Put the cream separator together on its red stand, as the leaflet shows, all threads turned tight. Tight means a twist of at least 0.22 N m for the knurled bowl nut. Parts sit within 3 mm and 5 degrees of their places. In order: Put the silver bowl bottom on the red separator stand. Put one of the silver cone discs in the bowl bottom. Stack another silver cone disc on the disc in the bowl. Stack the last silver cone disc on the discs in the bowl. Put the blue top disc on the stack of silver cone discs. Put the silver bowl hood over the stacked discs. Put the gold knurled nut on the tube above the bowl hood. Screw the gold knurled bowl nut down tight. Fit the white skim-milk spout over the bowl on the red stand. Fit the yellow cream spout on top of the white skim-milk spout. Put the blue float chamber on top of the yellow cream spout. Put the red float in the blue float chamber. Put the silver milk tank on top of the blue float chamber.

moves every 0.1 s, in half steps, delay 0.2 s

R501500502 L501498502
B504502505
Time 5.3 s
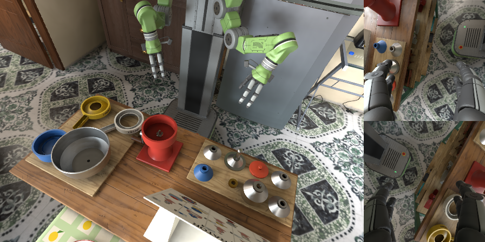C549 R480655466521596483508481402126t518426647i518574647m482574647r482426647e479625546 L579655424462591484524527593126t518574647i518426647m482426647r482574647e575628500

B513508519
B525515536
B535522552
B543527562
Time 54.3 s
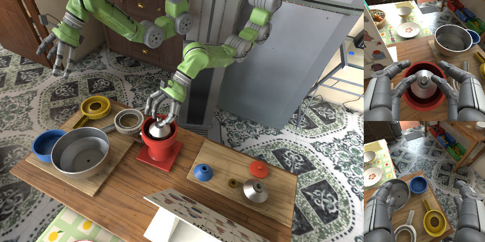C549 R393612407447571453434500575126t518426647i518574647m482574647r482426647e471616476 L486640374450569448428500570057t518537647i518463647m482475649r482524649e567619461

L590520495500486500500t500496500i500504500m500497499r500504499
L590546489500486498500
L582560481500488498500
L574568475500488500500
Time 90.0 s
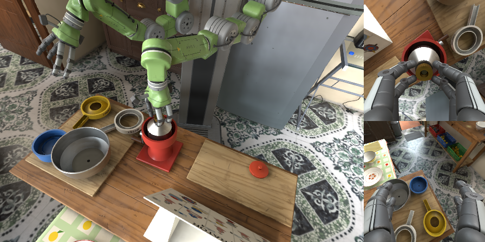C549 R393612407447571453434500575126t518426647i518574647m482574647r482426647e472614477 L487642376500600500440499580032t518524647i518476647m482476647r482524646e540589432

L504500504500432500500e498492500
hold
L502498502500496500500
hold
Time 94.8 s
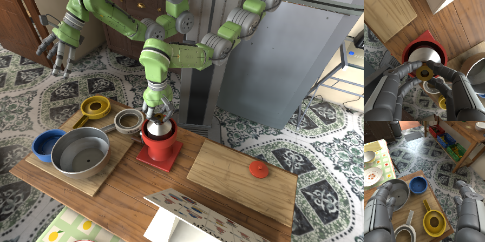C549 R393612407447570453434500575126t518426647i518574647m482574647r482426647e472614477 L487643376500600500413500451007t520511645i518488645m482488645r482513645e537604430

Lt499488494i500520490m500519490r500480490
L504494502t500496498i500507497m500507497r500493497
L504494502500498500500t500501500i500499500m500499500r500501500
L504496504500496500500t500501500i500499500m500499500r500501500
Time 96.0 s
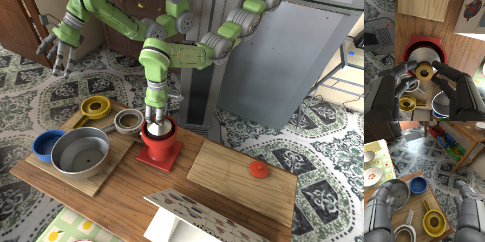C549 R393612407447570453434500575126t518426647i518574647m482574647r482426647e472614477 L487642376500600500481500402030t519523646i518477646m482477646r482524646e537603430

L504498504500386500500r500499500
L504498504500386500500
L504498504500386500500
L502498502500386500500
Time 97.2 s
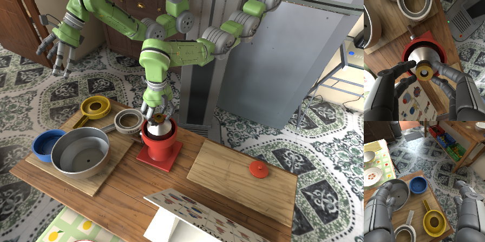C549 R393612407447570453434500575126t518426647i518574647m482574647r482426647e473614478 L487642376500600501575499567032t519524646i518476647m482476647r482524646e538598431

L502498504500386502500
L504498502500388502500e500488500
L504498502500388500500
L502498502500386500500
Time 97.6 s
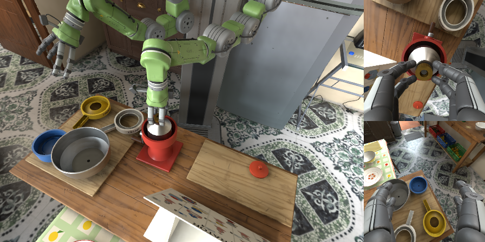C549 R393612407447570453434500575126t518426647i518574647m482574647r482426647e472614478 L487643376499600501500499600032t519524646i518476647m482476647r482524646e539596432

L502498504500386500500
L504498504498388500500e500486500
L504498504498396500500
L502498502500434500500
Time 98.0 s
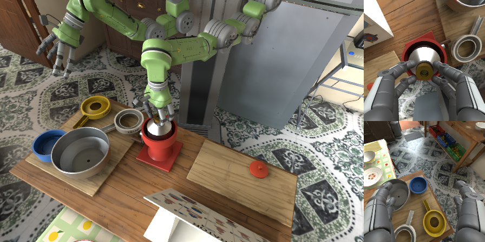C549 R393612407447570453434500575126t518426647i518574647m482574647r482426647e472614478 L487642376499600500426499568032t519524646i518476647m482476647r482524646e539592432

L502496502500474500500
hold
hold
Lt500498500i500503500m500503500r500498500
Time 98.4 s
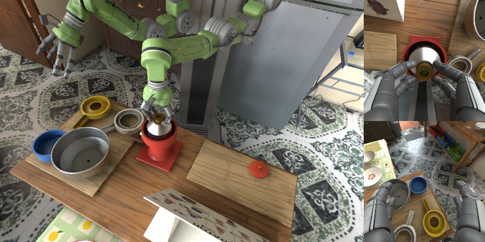C549 R393612407447570453434500575126t518426647i518574647m482574647r482426647e473614478 L487642376500600500406500533032t519524646i518476647m482476647r482524646e540589433

L504498504500502500500t500492500i500508500m500508500r500492500
Lt500489500i500512500m500512500r500489500
L502500502500502500500t500494500i500505500m500505500r500495500
L502500502500504500500t500495498i500508497m500508497r500493497
L502498502500512500500t500489494i500518491m500518491r500483492
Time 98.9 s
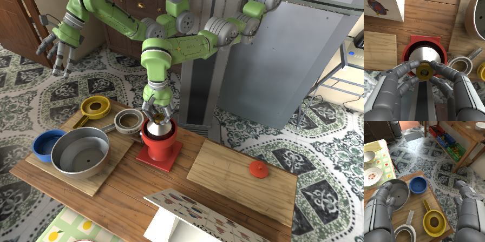C549 R393612407447570453434500575126t518426647i518574647m482574647r482426647e473614478 L487642376500600500406500534017t519517647i518483647m482484647r482516647e540590433

L502498502500548500500t500486494i500521490m500521490r500480491
L502498502500588502500r500480491
Re498500500 L504498504500610502500t499488495i500522490m500521490r500478490e498524496
L502498504500614500500t499487493i500525488m500524488r500475488
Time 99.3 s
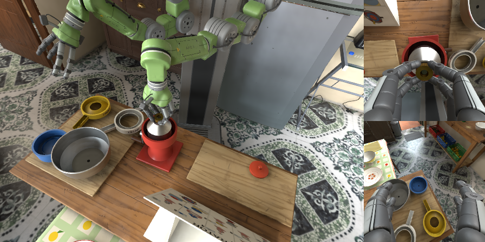C549 R393612407447570453434500575126t518426647i518574647m482574647r482426647e473614478 L487643376500600500417500556012t519513645i518485646m482485646r482516646e539590432

L502496504500614500500t499485492i500526486m500524487r500475487
L502496504500614500500t499486493i500524488m500522489r500477489
Re498500498 L502496504500614502500t499491495i500519491m500516492r500482492e496518494
L502496504500614500500
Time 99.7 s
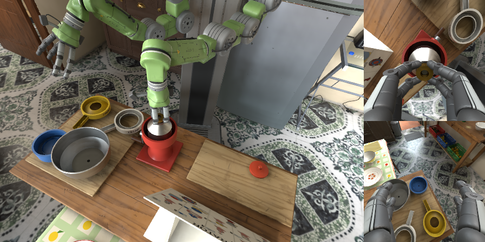C549 R393612407447570453434500575126t518426647i518574647m482574647r482426647e473614478 L487643376500600500485500599010t520512645i518486645m482488645r482514645e539594432

L504496504500614500500t499489495i500520490m500518492r500481491
L504496504502614500500t499490495i500519491m500516492r500482492
L504496504502614500500
L504496504500612500500t499489495i500520490m500518492r500481491
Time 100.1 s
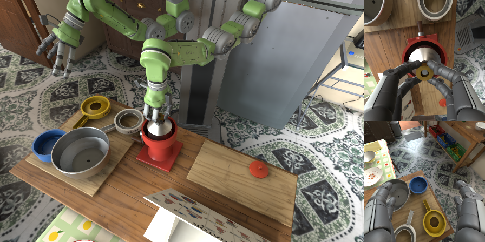C549 R393612407447570453434500575126t518426647i518574647m482574647r482426647e473614478 L487643376500600500563500577010t520513645i518486645m482487645r482514645e538598431

L504496504500612500500t499490495i500519491m500516492r500482492
Re498500498 L504496504500614500500e494510494
L504496504500614500500t499489495i500520490m500518492r500481491
L504496502500614500500t499490495i500519491m500516493r500482492
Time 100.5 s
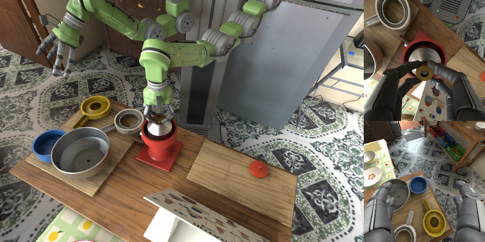C549 R393612407447570453434500575126t518426647i518574647m482574647r482426647e473614478 L487643376500600500599500516011t520513645i518486645m482487645r482514645e538600431

L504496502500614500500
L504496504500614500500
L504496504500614500500
L504496502498614500500
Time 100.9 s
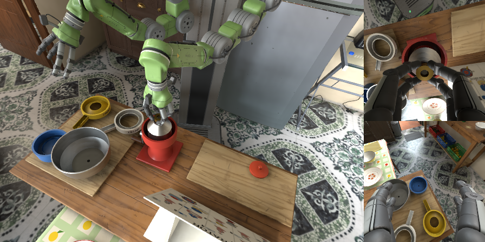C549 R393612407447570453434500575126t518426647i518574647m482574647r482426647e473614478 L487643376500600500571500430011t520513645i518486646m482487645r482514645e538602430

L504496502498614500500
L504496502500614500500t499489495i500521490m500518492r500481491
L502496502500614500500t499490496i500519491m500516493r500482492
L502496502498614500500
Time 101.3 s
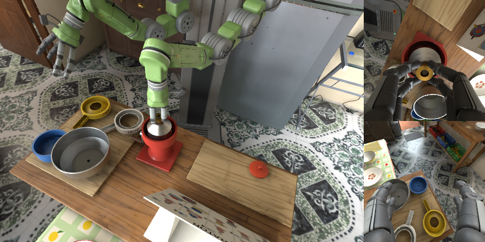C549 R393612407447570453434500575126t518426647i518574647m482574647r482426647e473614478 L487643376500600500496500400011t520513645i518486646m482487645r482514645e537603430

L502496504498614500500t499489495i500521490m500518492r500481492
L502496502498606500500t498487494i500524488m500521490r500478490
L502496502500568500500t498488494i500522489m500519491r500480491
L504496502500526500500t499489495i500521490m500518492r500481492
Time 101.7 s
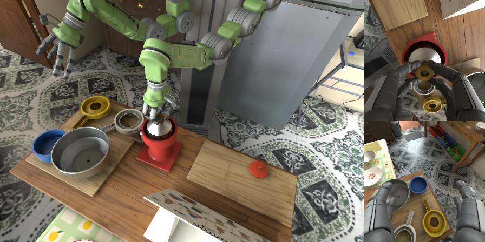C549 R393612407447570453434500575126t518426647i518574647m482574647r482426647e473614478 L487643376500600500424500435011t520513645i518486646m482487645r482514645e537603430

Lt499487494i500524488m500521490r500478490
Lt499485492i500527486m500524488r500475488
Lt499488494i500522490m500519491r500480491
Lt500496498i500508497m500507497r500493497
L502496504t500501500i500499500m500499500r500501500
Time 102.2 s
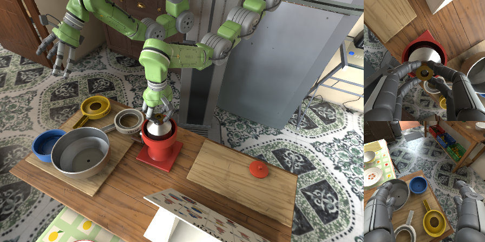C549 R393612407447570453434500575126t518426647i518574647m482574647r482426647e473614478 L487643376500600500412500452010t520512645i518486646m482487645r482514645e537603430

L502498504498498500500t500502500i500498500m500499500
L502498502498488500500i500498500m500498500r500502500
L504500502500450500500t499502500i500498500m500498500r500503500
L504500504500410500500t499506500i500495500m500494500r500507500
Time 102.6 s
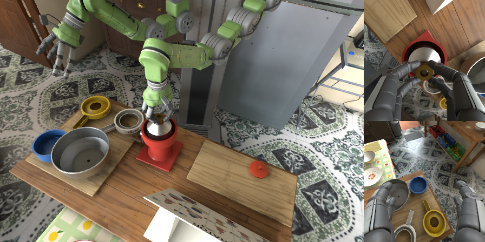C549 R393612407447570453434500575126t518426647i518574647m482574647r482426647e473614478 L487643376500600500412500452014t520514645i518484646m482485645r482515645e537603430

L504500504500392500500t499507501i500494500m500493500r500507501
L502500504500388500500t499506501m500494501r500506501
Re498500500 L502498502500386500500r500503501e498500498
L504498504500386500500t500502501m500499501
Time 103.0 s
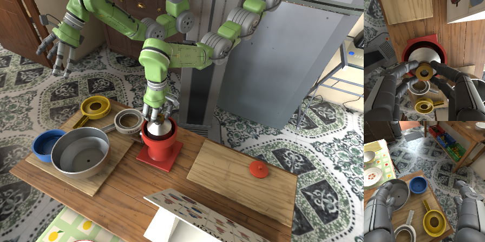C549 R393612407447570453434500575126t518426647i518574647m482574647r482426647e473614478 L487643376501600500450500413024t519520645i518479646m482479645r482521645e537603430

L504496504500386500500
L504498504500386500500
L504496502500386500500
L504498504500386500500
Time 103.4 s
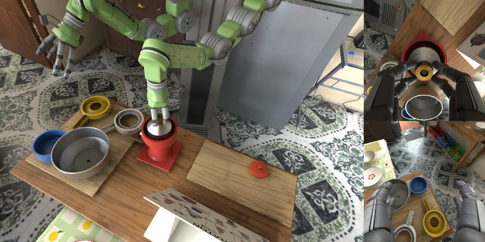C549 R393612407447570453434500575126t518426647i518574647m482574647r482426647e473614478 L487643376501600500531500405030t519523647i518477646m482476647r482524646e537603430

L504498504500386500500
L504498504500386500500
L502496502498386500500
L504498502500388500500
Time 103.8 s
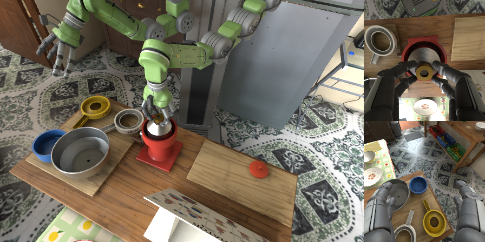C549 R393612407447570453434500575126t518426647i518574647m482574647r482426647e473614478 L487643376501600501591500459031t519524647i518477646m482476647r482524646e537602430

L502498504500388500500
L504500504500386500500
L502498504498386500500
L504498502500386500500
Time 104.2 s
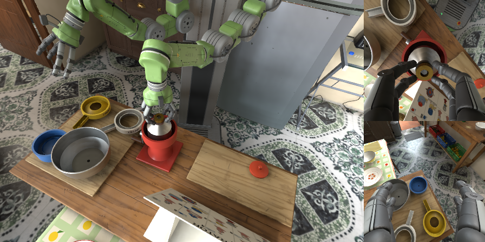C549 R393612407447570453434500575126t518426647i518574647m482574647r482426647e473614478 L487643376501600501592499540031t519524647i518477646m482476647r482524646e538600430

L504496502500386502500
L504498502500386500500
L502498504500388500500
L502498504498388500500e502490502
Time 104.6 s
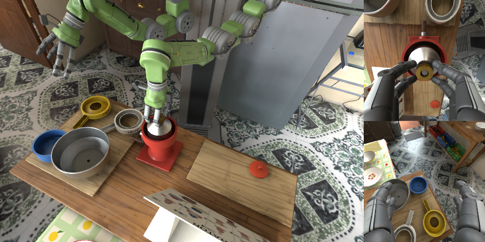C549 R393612407447570453434500575126t518426647i518574647m482574647r482426647e473614478 L487643376500600501531499595031t519524647i518477646m482476647r482524646e539597431

L504498504498386500500
L504498502500386500500
L502498502500386500500e500482500
Re494506494 L502498502500394500500
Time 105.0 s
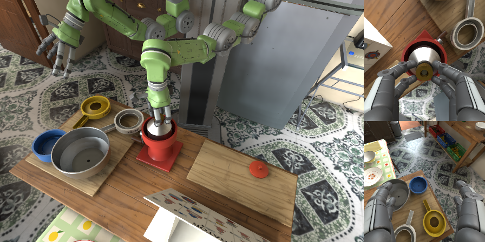C549 R393612407447570453434500575126t518426647i518574647m482574647r482426647e473614478 L487643376500600500451500587031t519524647i518477646m482476647r482524646e539594432

L502498504498434500500
L504498502498476500500
L504498504500496500500
hold
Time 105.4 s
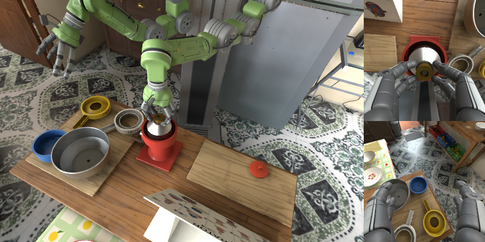C549 R393612407447570453434500575126t518426647i518574647m482574647r482426647e472615477 L487643376500600500406500535031t519524647i518477646m482476647r482524646e539591432

hold
Lt500497500i500502501m500503500r500498501
Lt500491500i500507501m500509500r500492501
L502498502500502500500t500488500i500511500m500512500r500488500
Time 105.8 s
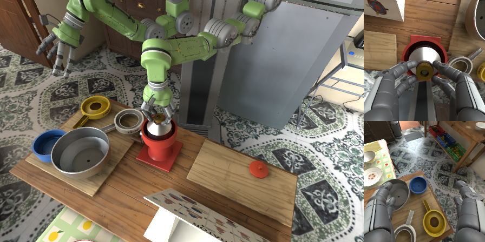C549 R393612407447570453434500575126t518426647i518574647m482574647r482426647e472615477 L487643376500600500406500533030t519523647i518477646m482476647r482524646e539591433

Lt500497499i500505499m500505499r500495499
L504498504500504500500t500491496i500513494m500513494r500487494
L504498504500512502500t500486493i500520491m500521490r500480490
L502498502500548502500t500483492i500523489m500524488r500476488
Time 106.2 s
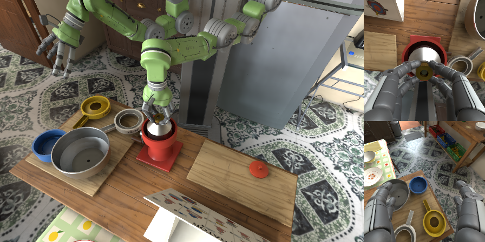C549 R393612407447570453434500575126t518426647i518574647m482574647r482426647e472615477 L487643376500600500406500534016t519516647i518484646m482484647r482516647e539591432

L502496502500586500500t499483492i500526487m500526487r500472486
L502496504500606500500t499483491i500527486m500526486r500472485
L502496504500612502500t498482491i500529485m500528485r500470484
L502496504500612502500
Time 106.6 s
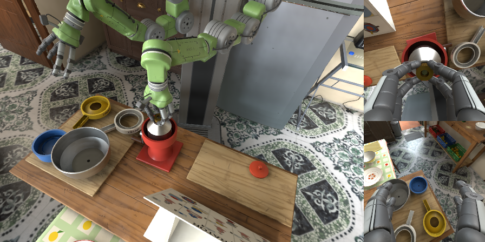C549 R393612407447570453434500575126t518426647i518574647m482574647r482426647e472615477 L487643376500600500423500563012t520513645i518485646m482486646r482516646e539592432

L502496504500612500500
L502496504500612500500
Re498498498 L502496504500612502500e496522494
L502496504500612502500
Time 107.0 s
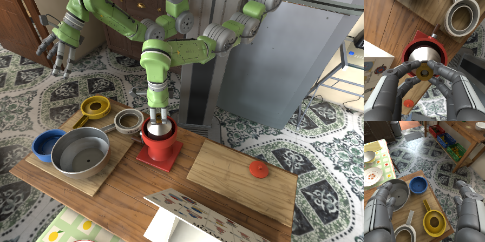C549 R393612407447570453434500575126t518426647i518574647m482574647r482426647e472615477 L487643376500600500504500600012t520513645i518485646m482486646r482516646e539595432

L502496504500610500500
L502496504500610500500
L504496504502612500500
L504496504502612500500
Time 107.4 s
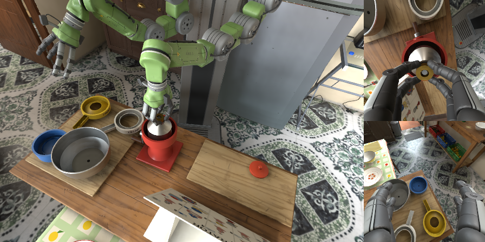C549 R393612407447570453434500575126t518426647i518574647m482574647r482426647e472615477 L487643376500600500575500566012t520513645i518485646m482486646r482516646e538599431

L504496504500612500500
L504496504500610500500
L504496504500610500500
L504496504500612500500
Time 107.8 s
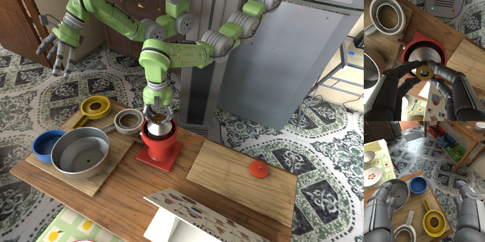C549 R393612407447570453434500575126t518426647i518574647m482574647r482426647e472615477 L487643376500600500599500490012t520513645i518485646m482486646r482516646e538601431

L504496504500612500500
L504496504500612500500
L504496502500612500500
L506496502500614500500
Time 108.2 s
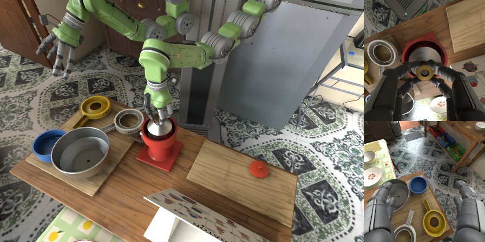C549 R393612407447570453434500575126t518426647i518574647m482574647r482426647e472615477 L487643376500600500562500421011t521512645i518485646m482488646r482516646e537602431

L506496502500612500500
L506496502500600500500
L506494500498584500500i500529485m500523486r500473485
L506494500498566500500t494486492i500528485m500521487r500475486
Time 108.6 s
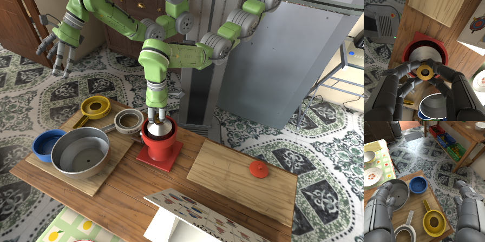C549 R393612407447570453434500575126t518426647i518574647m482574647r482426647e472615477 L486643377500600500487500401010t524510645i518484646m482491645r482514646e537603430

L506494498498550500500t493488493i500527486m500519488r500476487
L506494498500530500500t493489494i500526487m500517489r500478488
Lt493490494i500525488m500516490r500479489
Lt493490495
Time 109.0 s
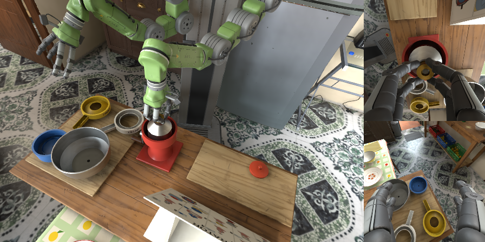C549 R393612407447570453434500575126t518426647i518574647m482574647r482426647e472615477 L486643377500600500447500415009t525509644i518484646m482492644r482513645e537604431

L506494498t493491495i500524489m500515491r500480490
Lt494491495i500523489
Lt494496497i500516493m500508495r500487494
Lt494507501i500502498m500494500r500501499
Lt494515502i500493500m500484502r500511501
Lt495515502i500491500m500483502r500513501
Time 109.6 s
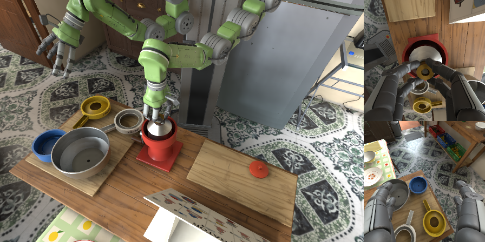C549 R393612407447570453434500575126t518426647i518574647m482574647r482426647e472615477 L486643377500600500445501416010t525510644i518484646m482492644r482513645e537604430

Lt497511501i500491501m500485502r500511502
Lt499503501i500496501m500494501r500505501
Lm500499500r500501500
hold
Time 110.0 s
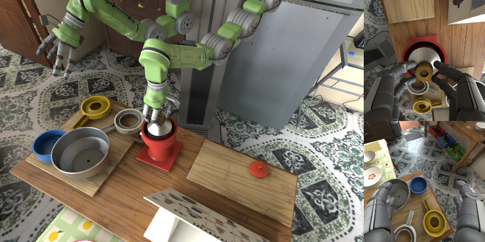C549 R393612406447570453434500575126t518426647i518574647m482574647r482426647e472615477 L487643376500600500445500417035t518526646i518475646m482474647r482525647e537603430

Lt500499500
Lm500501500
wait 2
L504472502500480502500t500503500i500498500m500497500r500503500
L508450500500456502500
